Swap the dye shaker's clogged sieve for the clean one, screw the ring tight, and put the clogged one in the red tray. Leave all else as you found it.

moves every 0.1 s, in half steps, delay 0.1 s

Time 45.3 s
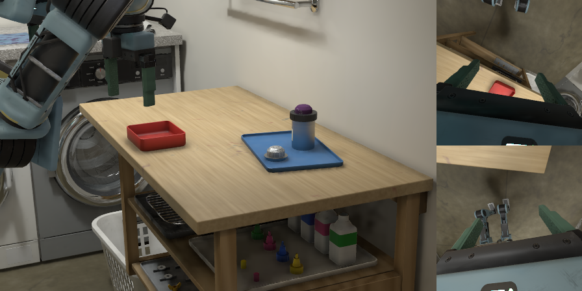C518 R459584589500600501565500424110e458527511 L407575646500600501435500576110e357544701

hold
B503499499
B512497495
B525493490
B537489485
B546486481
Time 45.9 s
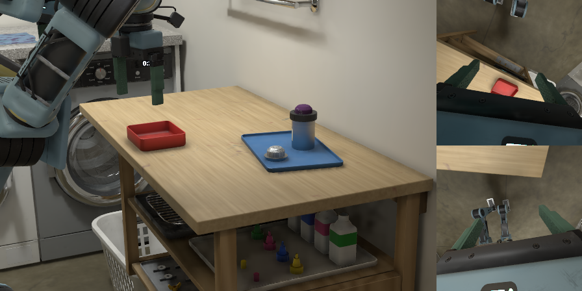C518 R465583589501600501563500423110e462527512 L415575648501600501437500577110e364544703

B553484477
B558483475
B560482475
B559482475
B556483476
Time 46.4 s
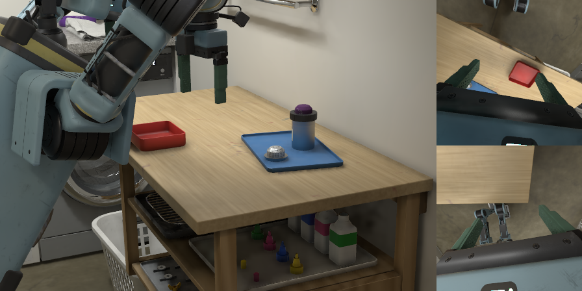C518 R496584592500600500556500417110e485527515 L452575655500600500444500583110e403544713

B551485478
B544487482
B534490486
B523493490
B510497495
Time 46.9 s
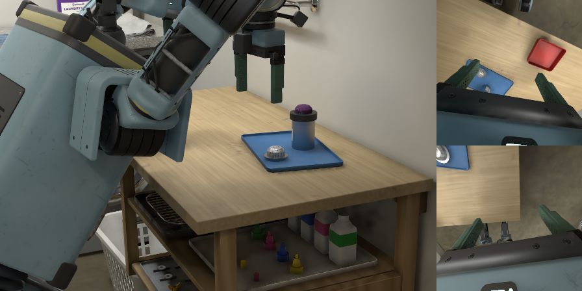C518 R521584591500600500550500413110e505527515 L481575657500600500450499587110e439544720

hold
hold
hold
hold
hold
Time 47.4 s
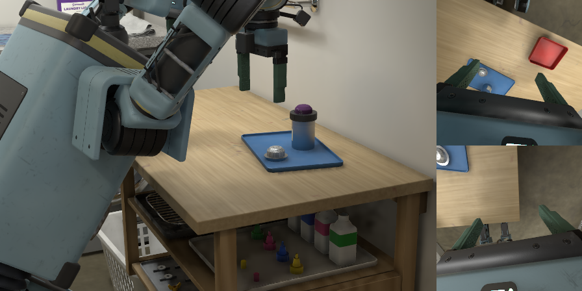C518 R521584591500600500550500413110e507527515 L482575657500600501450500587110e443544720

hold
hold
hold
L505504503496496501480
L511508507491492502500
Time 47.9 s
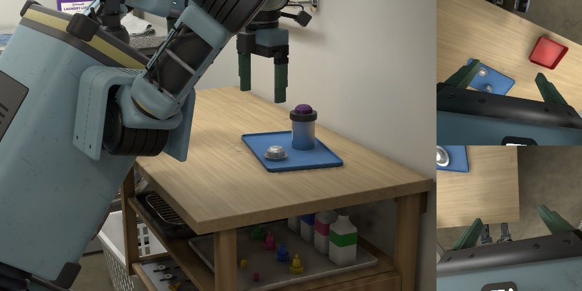C518 R522584591500600500550500413110e507527515 L482575657500600500450500587110e443544720

L521514513483484504500
L531520518476478507500
L541526524470470507500
L547528526463466508500
L551530529461464509500e486550534
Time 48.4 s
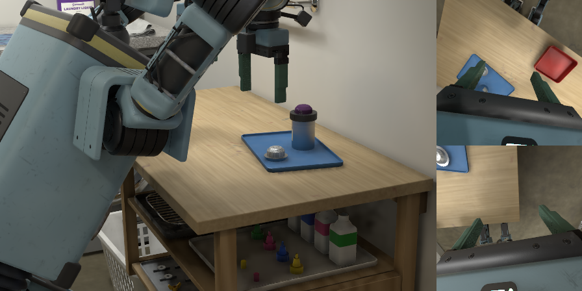C518 R522584591500600501550500413110e507527515 L490580662497598478433514573090e442552726

L550530531461464509500
L551528529461464507500
L553528529461464507500
L555526530463464510500
L555526530463464510500
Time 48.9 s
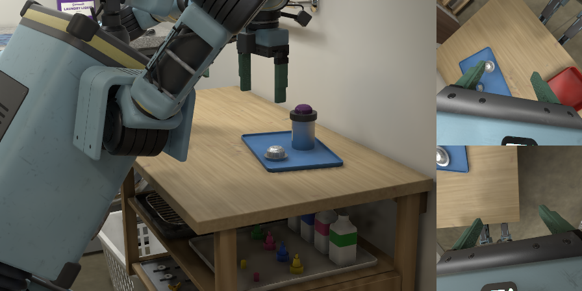C518 R522584591500600501550500413110e507527515 L505588670503582443412529537090e438567734

L554526531461464507500
L554526531461464507500
L556526534461464507500e491544510
L556524534461466507500
L556524534461464509500
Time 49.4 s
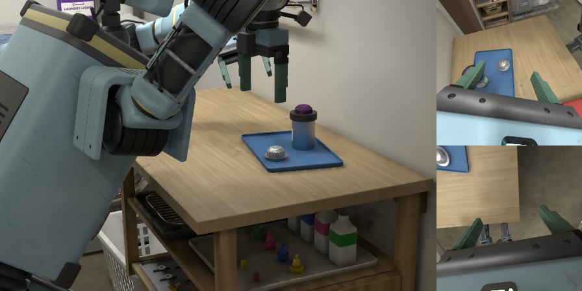C518 R522584591500600501550500413110e507527515 L520595678520557421404527495090e436581738

L555526536463464510500
L557524538463464508500
L555524536463464508500
L550522532466468506500
L541518528472474506500
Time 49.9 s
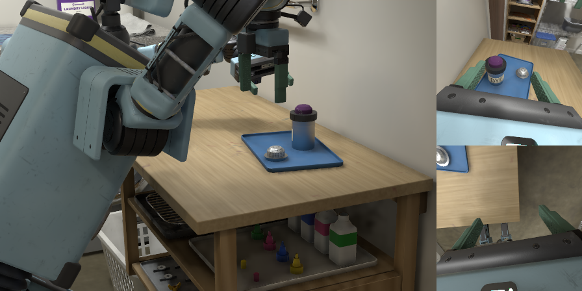C518 R522584591500600501550500413110e507527515 L536601688544530416411510456090e434594739

L528514519480482506500
L518508510489488504500e498506500
L509504506496494501500
L501500502
hold
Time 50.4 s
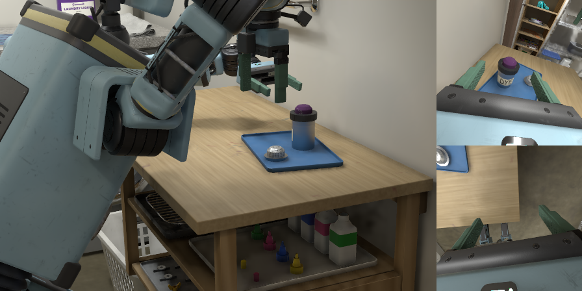C518 R522584591500600501550500413110e507527515 L541604692554520418417500445090e434599739

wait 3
R505498497502504499500
R510494494504508499500
R513490491506512499500
R517488488509516498500
R523486483509520496500
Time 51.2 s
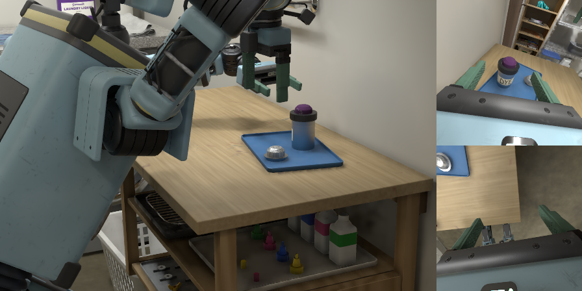C518 R523583590501600503545503411110e506529513 L541604692554520418416500445090e434599739

R525484479513524497500
R528482478515526497500
R531482474517528498500e485524459
R534482469519532498500
R535482467520536501500
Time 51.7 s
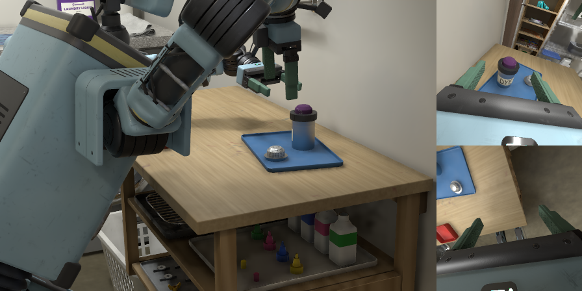C518 R531578584506599516523514404110e504535503 L541604692554520418416500445090e434599739

R537482466522538503500
R539484464526538504500
R540488462528538505500e492560455
R540492462529540509500e493562459
R539496466528540511500e502568466
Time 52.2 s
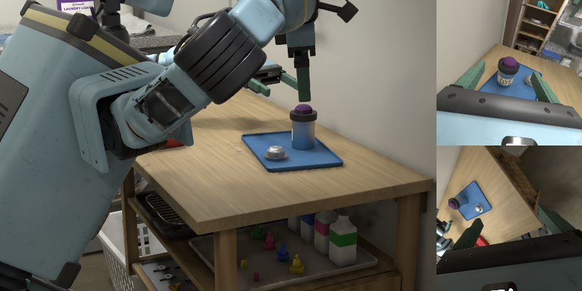C518 R541574574511593536488537408110e501549490 L541604692554520418416500445090e434599739

R539502472530538513500e509576469
R541506477531536516500e514580477
R541508485532534520500e520580486
R540512495532532522500e528582496
R539514507529530523500e535580506
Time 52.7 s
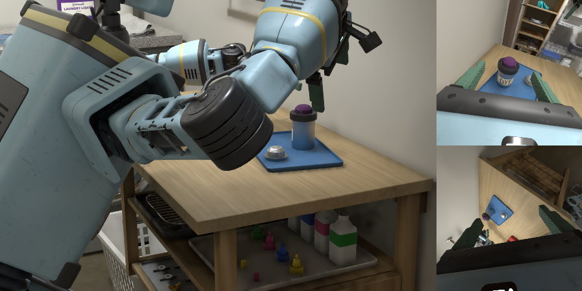C518 R552574567515581557452556433110e504570483 L541604692554520418416500445090e434599739

R536514521528526527500e541578518
R533514533528520529500e549574528
R530512546527512531500e554570540
R521506560525506535500e561560554
R509502572520498538500e566550567
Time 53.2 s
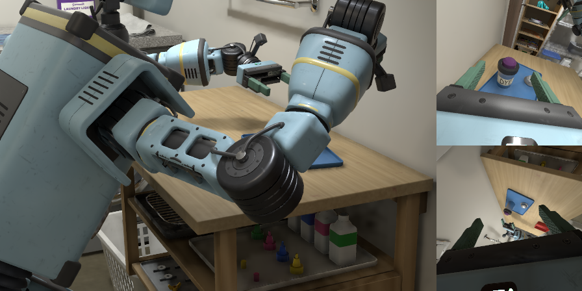C518 R562578573509566575425554461110e516591489 L541603692554520418416500445090e434599738

R501496582516490537500e564540575
R491492590511486533500e564524583
R483486597505482532500e563510591
R475482603501482531500e559500598
R472488607493484531500e551492603
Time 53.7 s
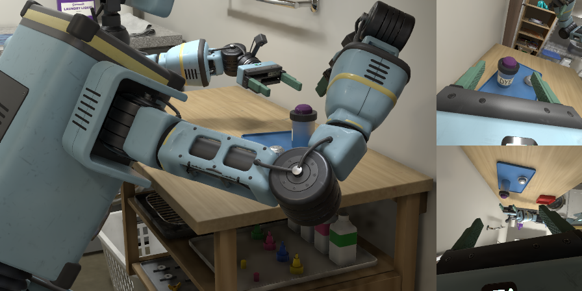C518 R561576597480555581414530459110e535600510 L541604692554520418416500445090e434600739

R474500609482488531500e543482603
R477516614472494530500e535468601
R481532613465502527500e527468601
R481540606459508523500e519466599
R478544600457510518500e512462597
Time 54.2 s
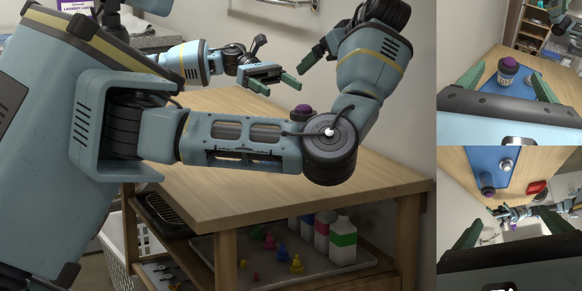C518 R554578627457560567414495449110e546594539 L541604692554520418416500445090e434599739

R478544591456512510500e503460589
R478544583456516504500e497458588
R479540571457518500500e492454578
R479536563460518497500e486456575
R483532554461520493500e481456570
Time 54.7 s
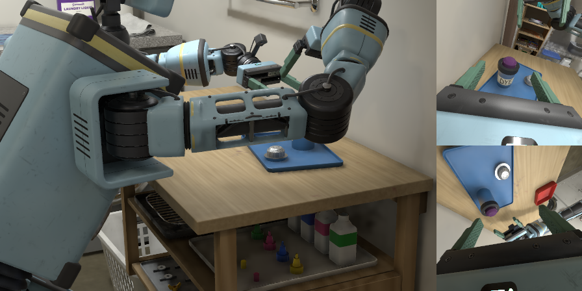C518 R548590652457580543410469469110e547582564 L541604692554520418416500445090e434599739

R487528546464522489500e479456569
R493524537466522486500e477460562
R496518532471520483500e473460551
R500514527474520481500e472464547
R503510521476520482500e471470542
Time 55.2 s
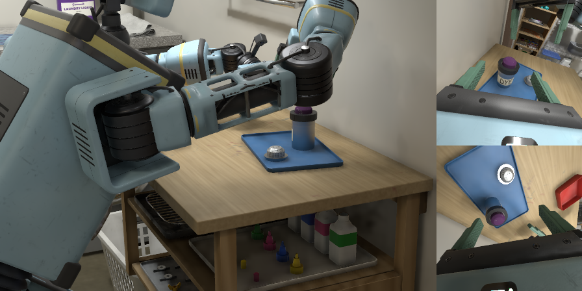C518 R546597663471593522404471496110e541571582 L541604692554520418416500445090e434599739

R504506517479520483500e473472537
R505502514484518482500e476474531
R504500509487516485500e480478524
R504498507489514485500
R504498507491510487500
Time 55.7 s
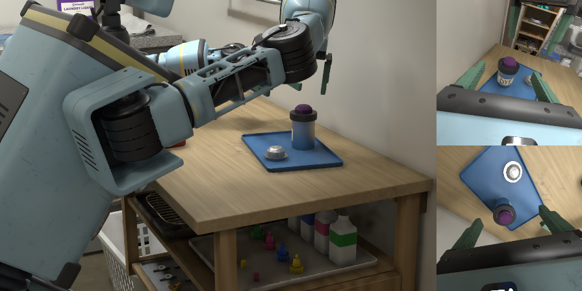C518 R547599668491599506402490520110e534563593 L541604692554520418416500445090e434599739

R505498505494508490500
R503498503496506493500
R501498502497504495500
hold
hold
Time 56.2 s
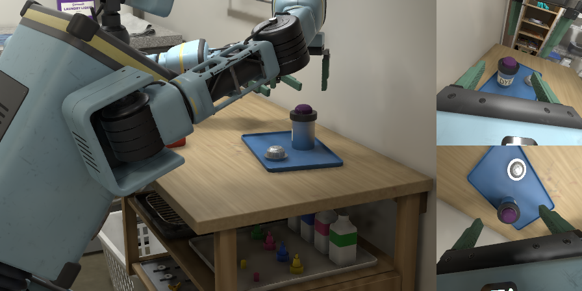C518 R548598670500600500404500527110e531561596 L541604692554520418416500445090e434599739

R502504500500514500480 L503510495
R503506503500532500500 L507522487
R504508507500556500500 L511540478
R505512512500578502500 L515552471
R505514512500592502500 L519560463
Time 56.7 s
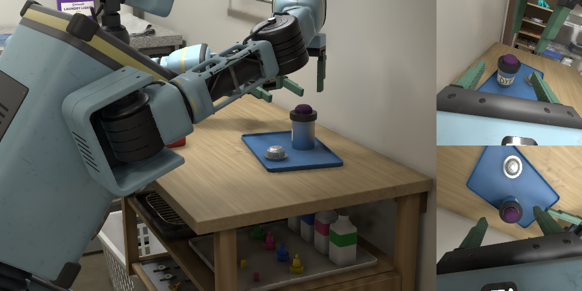C518 R548599670500600500414500550090e530561597 L543608689554520418416500445090e436602737

R507514512500600500500e491498512 L521558462
R507514512500602500500e490496516 L524546459
R507514512500600500500 L526532459
R507514512498602500500 L526522461
R507514512498602500500 L525516465
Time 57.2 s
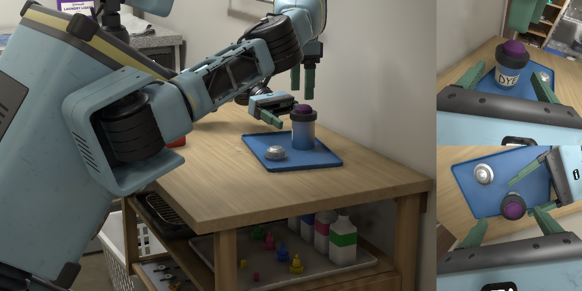C518 R550603674499600500488500599090e528562601 L549622679554520418416500445090e442609732

R506516510498600500500 L517510473
R504518507500600500500 L510506484
R501520504500600500500 L506502491
R500522500498594500500
R500526500498574500500
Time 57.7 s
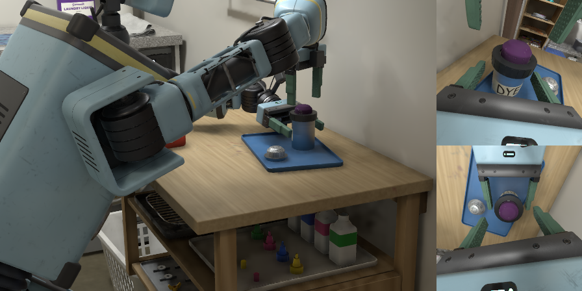C518 R552608676499600500574500567090e526564604 L553624672554520418417500445090e447611729

R500530500500552500500
R498534500500528500500
R500536498
R500530500
R500518500
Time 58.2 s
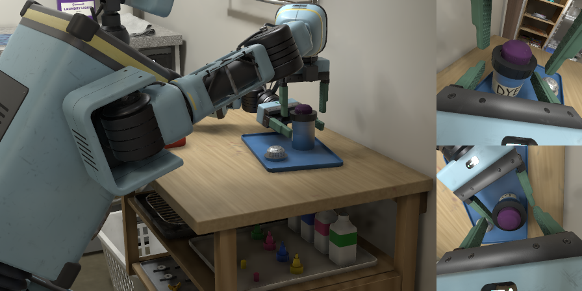C518 R552616676499600500595501530090e528567603 L553624672554520418417500445090e447611729

hold
hold
R500500500
hold
R500500500500500500460 L500500500500500500460
R500500500500500500460 L500500500500500500460
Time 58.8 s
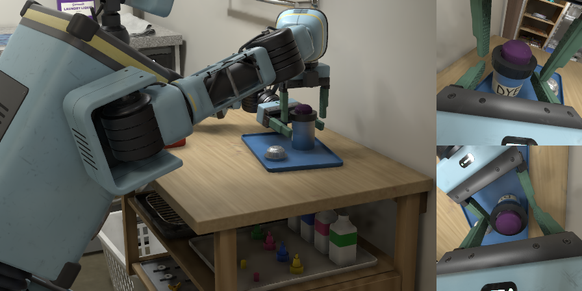C518 R552619676499600500595501531090e528568603 L553624672554520418417500445089e447611729

R500500500500500500460 L500500500500500500460
R500500500500500500460 L500500500500500500460
R500500500500500500490 L500500500500500500460
R500500500500500500490 L500500500500500500490
R500500500500496500490 L500500500500500500490
R500500500502474500500 L500500500500500500490
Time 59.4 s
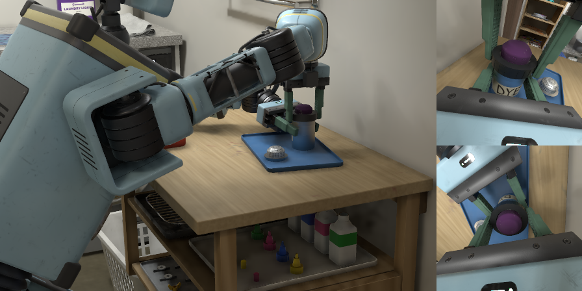C518 R552619676499600500595501531065e528568603 L553624672554520418417500445055e447611729

R498500500502446500500
R498500500500420500500
R498500500500402500500
R498500500502396500500 L500500500
R499500498502394500500
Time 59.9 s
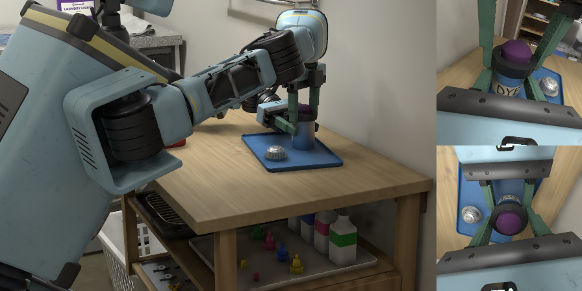C518 R552619676500600500564500577065e529569602 L553624672554520418417500445055e447611729

R499500498502394500500
R500500500502394500500
R500500500502394500500 L501500502498500500500
R500500500502394500500
R500500498500394502500
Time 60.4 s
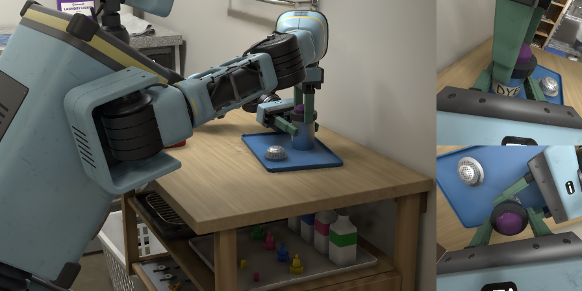C518 R551619676500600500470500595065e530570602 L553624672554520418416500445055e447611729

R500500498500394502500
R500500498501394502500
R500500498501394502500
R500500498500394500500
R500500498500394500500e502498499 L500500502
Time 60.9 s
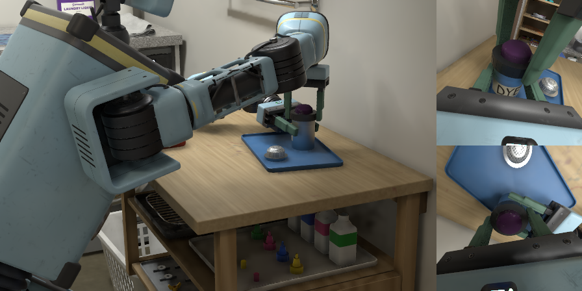C518 R552619676500600500403500525065e530572602 L553624672554520418416500445055e447611729

R500500498500394502500
R500500498500394502500
R500500498500394500500
R500500498500394500500
R502500499500394500500
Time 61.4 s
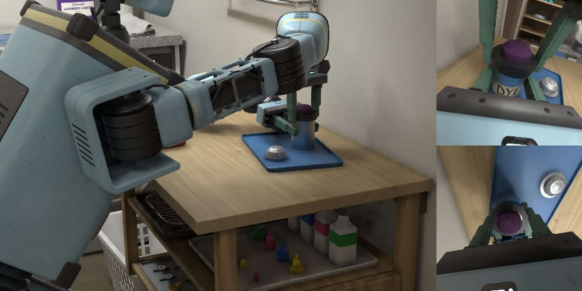C518 R552619676500600501427501432065e531573602 L553624672554520418417500445055e447611729

R502500499498394500500
R500500500498394500500
R500500500498396500500
R500500500500394500500
R500500498500394500500
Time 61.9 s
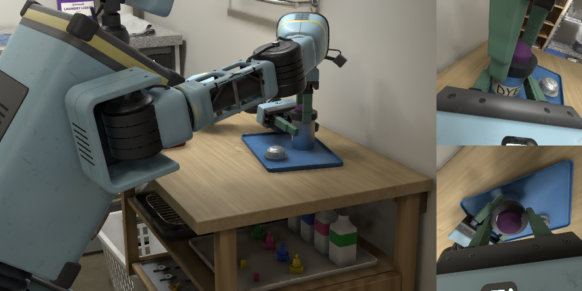C518 R552619676500600501518501402065e531574602 L553624672554519418417500445055e447612729

R500500498500394500500
R500500500500402500500
R500500500498440500500
R500500500499478498500
hold
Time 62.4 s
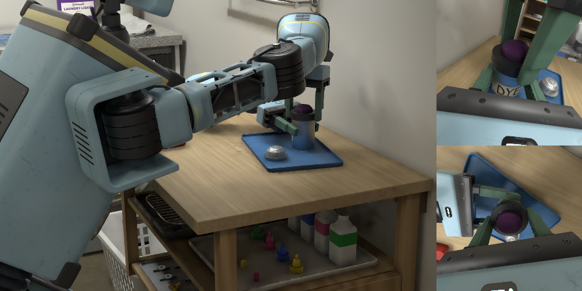C518 R552618676499600500586501449065e531575602 L553624672554519418417500445055e447611729

R500500498500500500500
hold
R500500498498500500512
hold
R500500500
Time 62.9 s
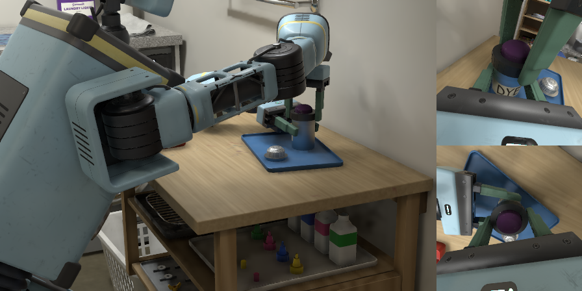C518 R552619676499600500587501451068e531575602 L553624672554520418417500445055e447611729

L500500500
R500500500500504500500
R500500500500528500500
R500500500500556500500
R500500500500580500500
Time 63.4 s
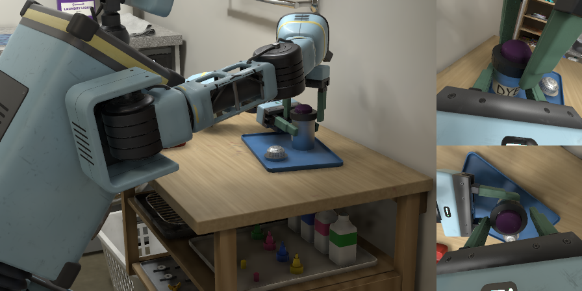C518 R552619676500600500582500443077e530575602 L553624672554520418417500445055e447611729

R500500500500598500500
R500500500500606500500e500492498
R500500500500608500500
R500498500500608500500
R500500500500608500500
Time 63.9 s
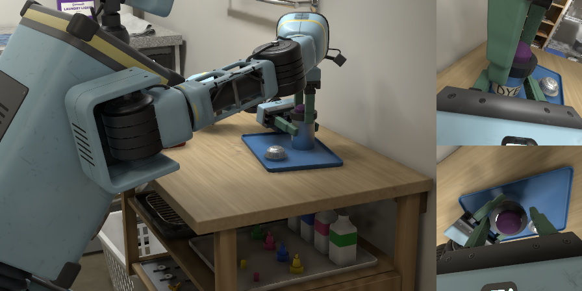C518 R552619676500600500507500400077e531573602 L553624672554520418417500445055e447611729

R500500500500608500500
R500500500500608502500
R500500500500608502500
R500500500498608500500
R500500500498608500500
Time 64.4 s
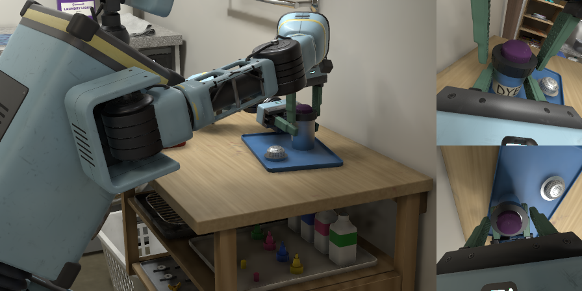C518 R552618676499600500418500442077e530573602 L553624672554520418417500445055e447611729

R500500500498608500500
R500500500500608500500e498488500 Le500500500
R498498500500606500500
R500498500500608500500
R500500500500608500500
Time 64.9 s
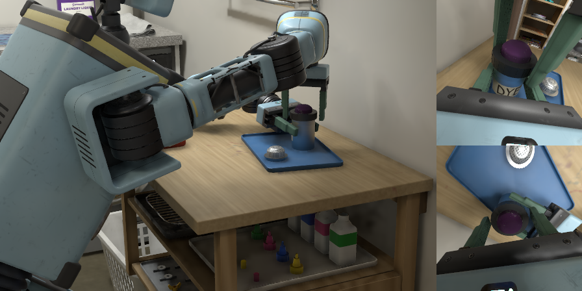C518 R552618676500600500408500540077e530571602 L553624672554520418417500445055e447611729

R500500500498608500500
R500500500498606500500
R500500500500606500500
R500500500500608500500
R500500500500608500500
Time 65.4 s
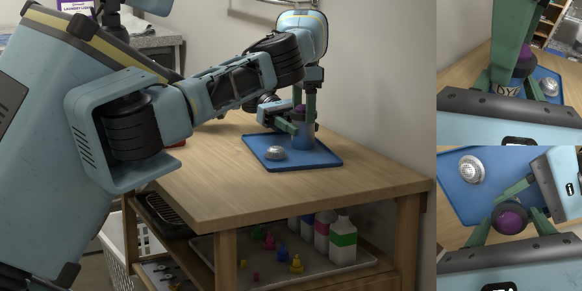C518 R552618676500600500486500599077e530570602 L553624672554520418417500445055e447611729

R498500500500600500500
R500500498500562502500
R500500500500522502500
hold
hold
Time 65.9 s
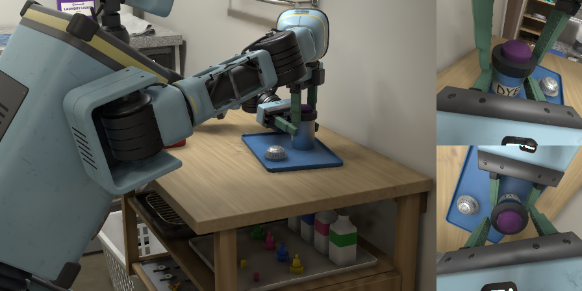C518 R552618676499600500552500585077e530569602 L553624672554520418417500445055e447611729

R500500500500500500460
R500500500500500500460
R500500500500500500460
R500500500500500500490
R500500500500494500490
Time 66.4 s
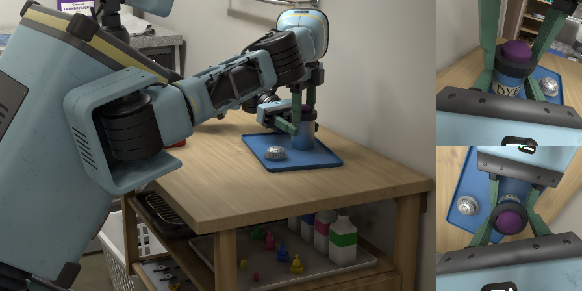C518 R552618676499600500552500585065e529569602 L553624672554520418416500445055e447611729

R500500500500472500490
R500500500500446500500
R500500500500420500500
R502500500500400500500
R500500500500394500500
